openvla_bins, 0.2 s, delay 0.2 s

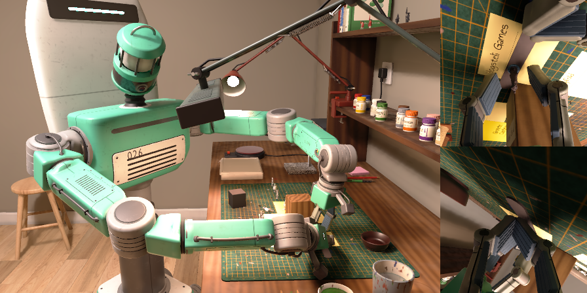R 277 252 932, 59 30 75, -80 28 52, 0. L 277 226 990, -9 90 42, -85 16 -51, 35. Base. Camera 512, -2 -97 -26

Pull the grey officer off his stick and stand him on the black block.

128 128 128 128 128 128 0 128 128 128 128 128 128 5 128 128 128
